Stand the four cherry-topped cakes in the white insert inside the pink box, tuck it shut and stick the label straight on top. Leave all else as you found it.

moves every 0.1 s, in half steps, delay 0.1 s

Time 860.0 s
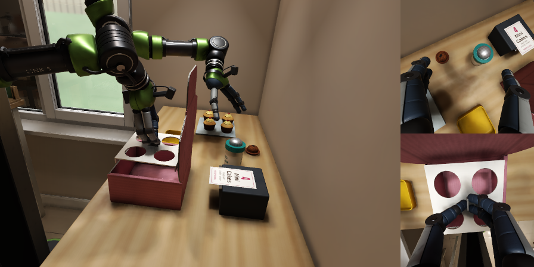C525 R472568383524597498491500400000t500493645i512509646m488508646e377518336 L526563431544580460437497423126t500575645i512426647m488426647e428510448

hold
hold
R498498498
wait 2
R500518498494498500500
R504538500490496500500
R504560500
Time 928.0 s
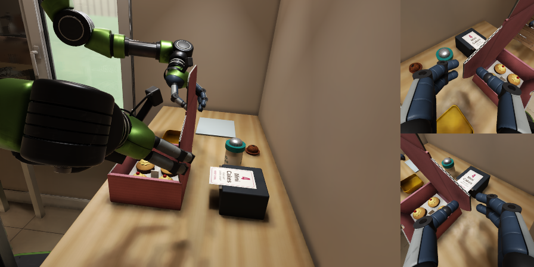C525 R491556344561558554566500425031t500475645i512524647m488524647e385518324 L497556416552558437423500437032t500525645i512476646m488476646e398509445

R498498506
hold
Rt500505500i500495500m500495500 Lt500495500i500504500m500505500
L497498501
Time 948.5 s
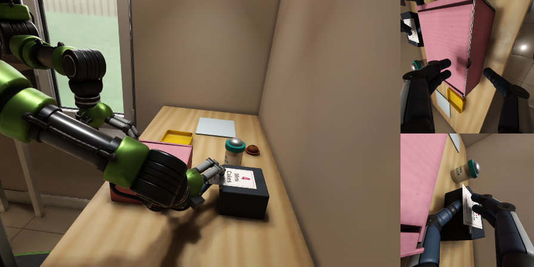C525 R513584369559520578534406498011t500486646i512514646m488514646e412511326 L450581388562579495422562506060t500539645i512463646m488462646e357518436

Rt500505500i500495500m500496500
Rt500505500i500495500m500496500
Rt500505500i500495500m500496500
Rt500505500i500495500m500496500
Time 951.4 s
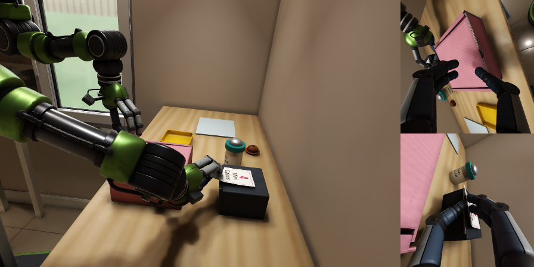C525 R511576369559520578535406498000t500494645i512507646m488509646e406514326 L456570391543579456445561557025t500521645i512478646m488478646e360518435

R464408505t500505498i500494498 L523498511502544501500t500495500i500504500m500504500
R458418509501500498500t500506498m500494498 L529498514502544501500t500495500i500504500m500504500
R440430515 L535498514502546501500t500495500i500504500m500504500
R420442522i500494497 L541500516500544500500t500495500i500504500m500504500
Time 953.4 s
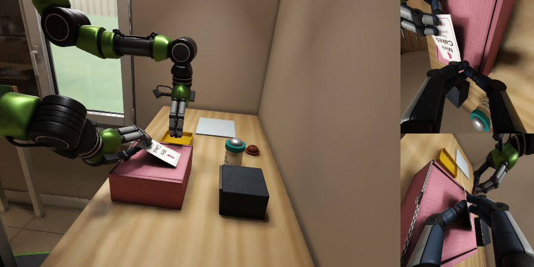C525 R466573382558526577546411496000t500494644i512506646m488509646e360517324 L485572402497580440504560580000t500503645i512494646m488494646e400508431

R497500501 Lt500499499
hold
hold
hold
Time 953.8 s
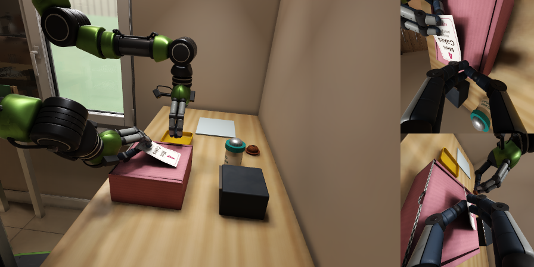C525 R465573382558526577546412496000t500494644i512506646m488509646e360517324 L485572402497580440504560580000t500504645i512494646m488494646e400508431

R499500502 L495502474
R500500504500498500500t500503499i500497499m500498499 L493504448
Rt500501500i500499500m500499500 L490508418
Rt500499500i500501500m500501500 L489510408
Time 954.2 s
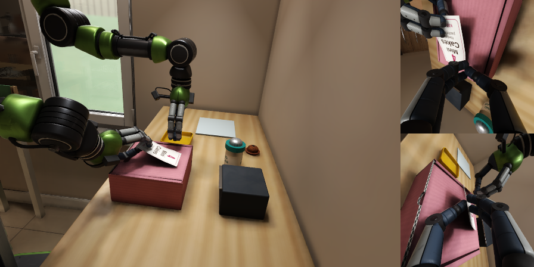C525 R466573382557527578547412496000t500493645i512507646m488509646e360517324 L484573393497580440504560580000t500504645i512494646m488494646e400508429

Rt500498500i500502500m500502500 L490512418
Rt500496500i500504500m500504500 L492514439
Rt500495500i500505500m500505500 L494518465500500500500
Rt500493500i500505500m500503500 L497522486
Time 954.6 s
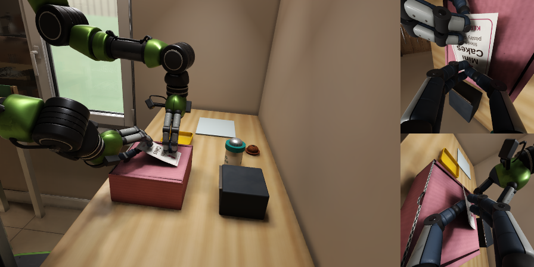C525 R466573382557526578547412496004t500490645i512510646m488513646e361517324 L483575383497580440504560580000t500504645i512494646m488494646e401507424

Rt500493500i500504500 L498522499
Rt500494501 L497522503
Rt500496501i500502501m500500501 L497520503
L499520504
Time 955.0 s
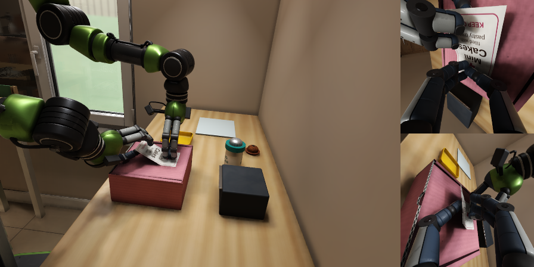C525 R466573382557527578547412496015t500482645i512514646m488514647e361517324 L483579383497580440504560580000t500502644i512494646m488494646e402506424

L498520506t500497499i500503499m500503499
L498522506t500494497i500507497m500507497
Rt500501500 Lt500494497i500510496m500510496
Rt500502500 Lt500497499i500507497m500508497
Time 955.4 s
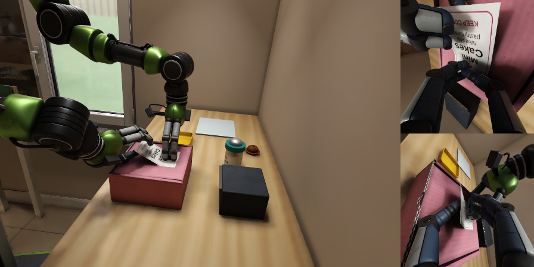C525 R466573382557526578546411496016t500481646i512515647m488514647e361517324 L483580384497579439504561579000t500498642i512493647m488492647e403506424

Lt500501501i500505498m500505498
Rt500503500
hold
R497500501 L496516499
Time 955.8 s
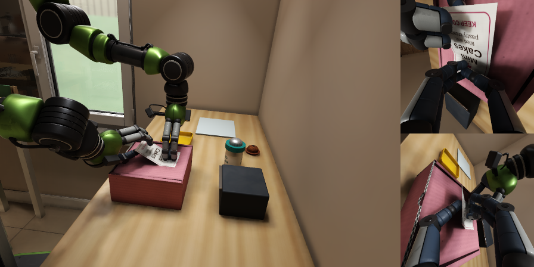C525 R466573382557526578546411496013t500484646i512515647m488514647e361517324 L484581384497579439504561579000t500497642i512492647m488491646e403506424

R495500502
R488498502t500501499
R484498502
R480498503
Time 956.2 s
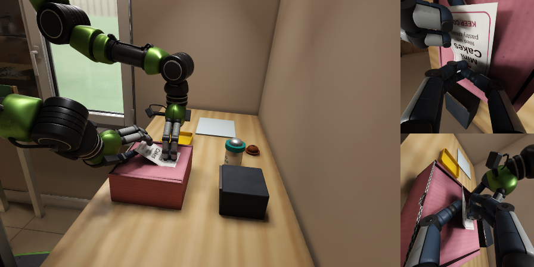C525 R465573382557526578546411496014t500483646i512515647m488514647e360517324 L484581384497579439504561579000t500497641i512492646m488491646e403506424

R476498501
R473498502t500503499
R471498503t500504498
R469498503
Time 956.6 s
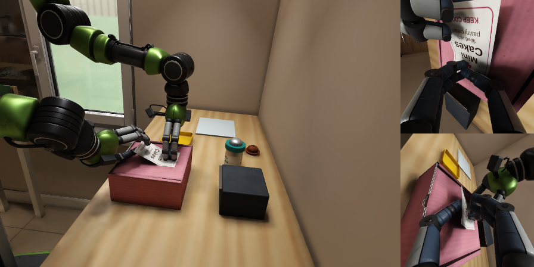C525 R462573383557526578546411496012t500485645i512515647m488514647e357516323 L484581384497579439504561579000t500497641i512491647m488491646e403506424

R476498501
R485500500t500499501
Rt500498501
hold
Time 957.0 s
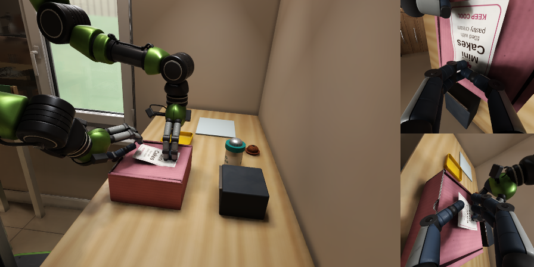C525 R459573383557527578546412496012t500485645i512515647m488514647e355516323 L484581384498579439504561579000t500497641i512491647m488491646e403506424

hold
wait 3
R502500501
hold
hold
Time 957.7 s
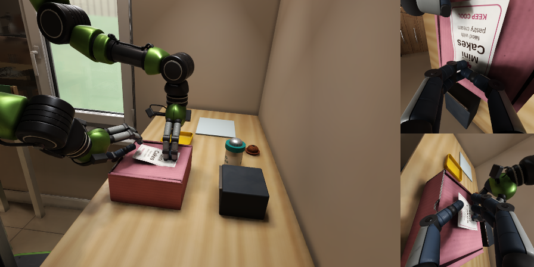C525 R459573383557526578546412496013t500485645i512515647m488514647e355516323 L484581384498579439504561579000t500497641i512491647m488491646e403506424

hold
R480502501499500497500
R460502503499500493500
R433504506498502488500
R420506507499502487500 L494514500
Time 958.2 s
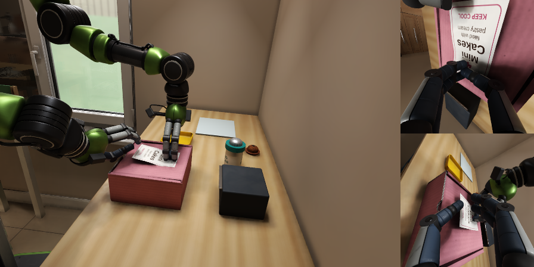C525 R454573384558525577543410497013t500485645i512515647m488514647e350514320 L484581384498579439504561579000t500497641i512491647m488491646e403506424

R424524508499502487500 L494508498
R439544506 L496504499
R466562504500500494500 L500502511
R491568501 L500504526
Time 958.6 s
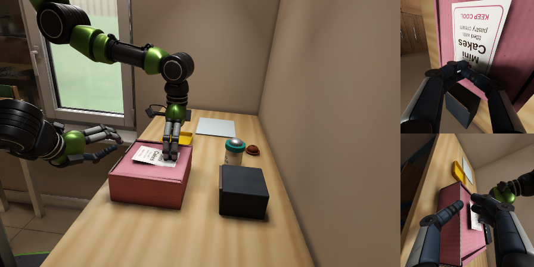C525 R443579385560522577538408497013t500485645i512515647m488514647e343512315 L484580384497579439504561579000t500498642i512492647m488492646e403506424

R511554500 L491504529
R522536500 L474504522
R517518500 L452504513
L434506508
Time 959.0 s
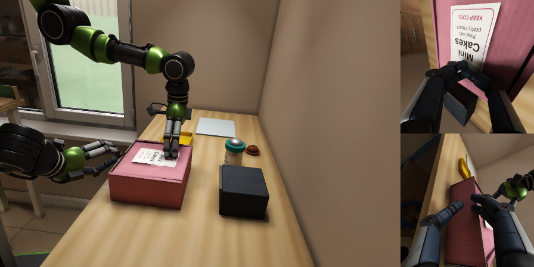C525 R445587384560521577537407496013t500485645i512515647m488516647e348514317 L482580387497580440504560580000t500498642i512493647m488492646e400508426

R500502500m500499499 L422506508
L420508507
Rm500497499 L429508506t500501501
Rm500497499 L445502504t500501500i500505498m500505498
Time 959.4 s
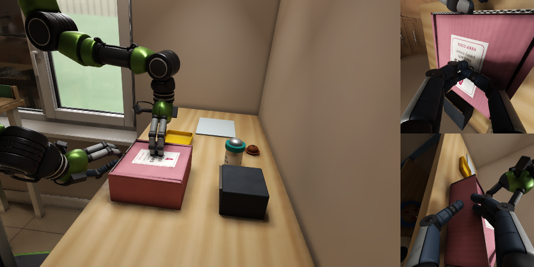C525 R445587384560521577537407497014t500485645i512515647m488517647e349514318 L471581388498580440504560580000t500498642i512493646m488493646e387513428

Rm500496499 L471484497t500500501i500506498m500506498
L503466488t500499500i500507498m500507498
L546462471t500497498i500507497
Rm500495499 L580474456t500496498m500506497
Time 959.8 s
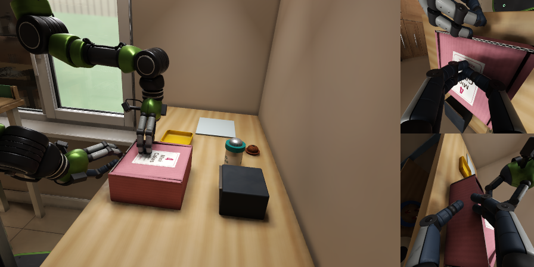C525 R445587384560521577537407497014t500485645i512515647m488516647e349514318 L467578387497580440504560580000t500500643i512494646m488494646e386514428

L593494451t500498499i500504498m500504498
L587510455t500502501i500501499m500501499
Rm500495498 L556524473
Rm500494498 L525532491t500502501
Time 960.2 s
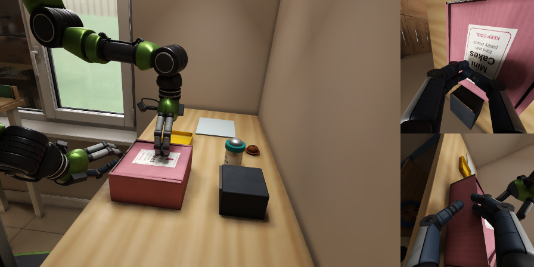C525 R446587384560521577537407497014t500485645i512515647m488516647e349514318 L482577379497580440504560580000t500501643i512494646m488494646e403506422

L490526503i500501500
L470514505
Rm500493498 L448510507t500499499i500505498m500505498
L433508506t500495497i500509496m500508496
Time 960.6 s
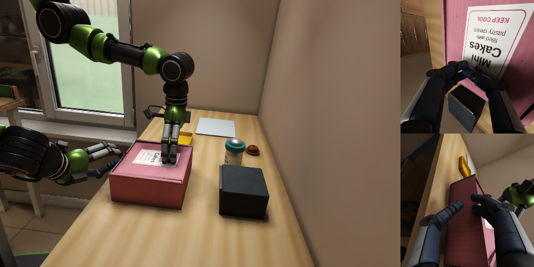C525 R446587384560521577537407497014t500485645i512515647m488516647e349514318 L482580379497580440504560580000t500499642i512493647m488493646e401507423

L424508508t500495497m500509496
L420506507t500497499i500506497m500506497
Rm500492497 L428506508t500500501i500503499m500503499
L439504506
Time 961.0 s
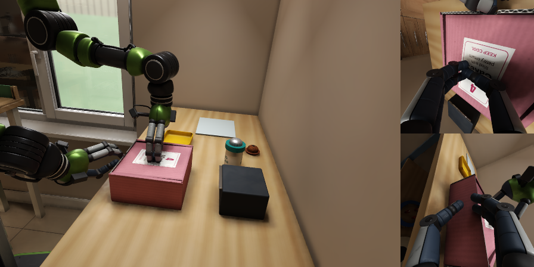C525 R446587384560521577537407497013t500485645i512515647m488516647e349514318 L469581380498580440504560580000t500499642i512494646m488494646e388513426

L462490502
Rm500492497 L481474499t500501501i500504498m500504499
L497460503i500505498m500505498
L503456508t500498499i500505498m500505498
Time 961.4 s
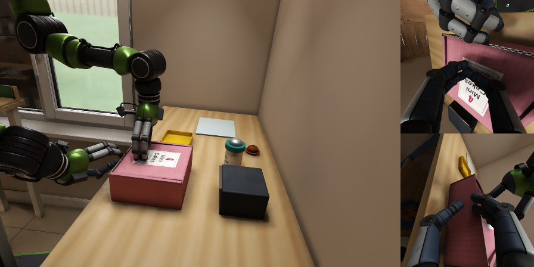C525 R446587384560521577537407496013t500485645i512515647m488516647e349514318 L465578380497580440504560580000t500500643i512494646m488494646e384514427

Rm500491497 L503468510i500506498m500506498
Lt500496498i500506497m500506497
Li500507497m500507497
Lt500498499i500505498m500505498
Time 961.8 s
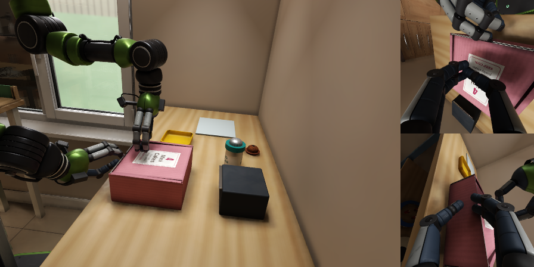C525 R446587384560521577537407497013t500485645i512515647m488515647e349514318 L465574382497580440504560580000t500500643i512495646m488494646e384514427

Lt500502501i500501499m500501499
R494502500 L497496501t500503501i500500499m500499500
R478502502m500490497 L499484504t500513503i500491501m500491501
R461500502t500496500i500504500m500495497 L497470512t500526504i500480502m500480502
R448492496t500487500i500512500m500505498 L499464536t500535502i500467501m500467501
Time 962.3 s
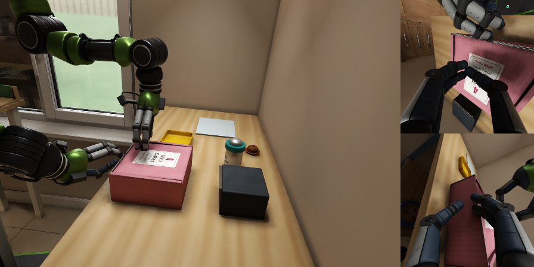C525 R442587385560521577537407497014t500482645i512517647m488510644e347513316 L466571383497580440504560580019t500518647i512482648m488481648e384514427

R445474487t500480500i500520500m500523501 L496464563t500532499i500474500m500474500
R442452473t500476500i500524500m500529503 L497470594i500481498m500481498
R443434460m500524502 L499476616t500509499
R448424451m500514500 L500482629t500503500i500495499
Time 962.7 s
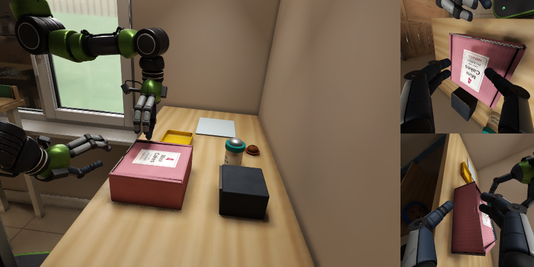C525 R434580380560522577538407497061t500459646i512539647m488537647e336508314 L466566396497580440504560580067t500543645i512459647m488459647e382515431

R458422449 L499488633m500498500
R468434455 L499490631
R479450466 L500490625
R488470480 L500490603
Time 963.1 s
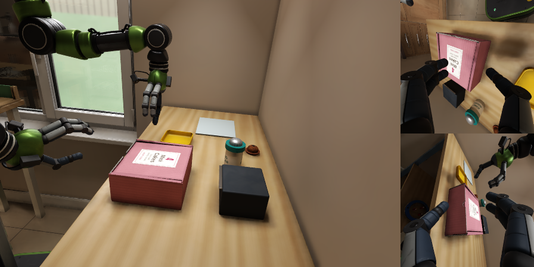C525 R428569372560522577538407497069t500456646i512542647m488543646e324502323 L466564419497579439504561579070t500544646i512457646m488457647e381515436

L499492577
L497494544
hold
L499498504
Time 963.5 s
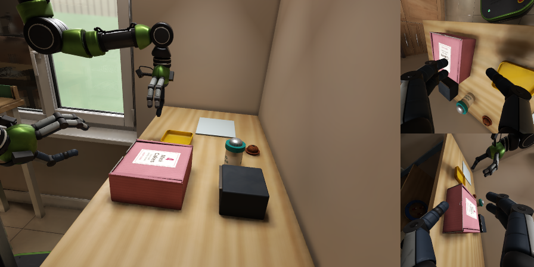C525 R428567371560522577537407497069t500456646i512542647m488543646e323502325 L466563429497580440504561580070t500544646i512457646m488457647e381515438

hold
hold
hold
hold
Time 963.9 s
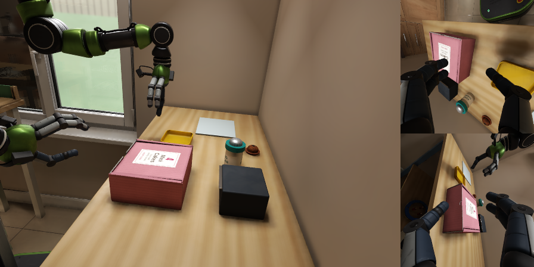C525 R428567371560521577537407497069t500456646i512542647m488543646e323502325 L466563429497580440504560580070t500544646i512457646m488457647e381515438

hold
hold
hold
hold
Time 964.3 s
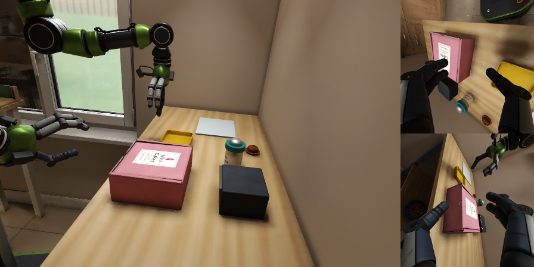C525 R428567371560521577537407497069t500456646i512542647m488543646e323502325 L466563429497580440504560580070t500544646i512457646m488457647e381515438

hold
hold
hold
hold
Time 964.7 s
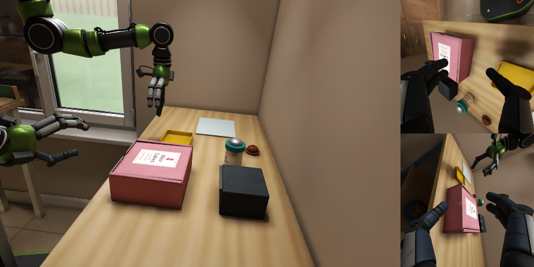C525 R428567371560521577537407497069t500456646i512542647m488543646e323502325 L466563429497580440504560580070t500544646i512457646m488457647e381515438

done
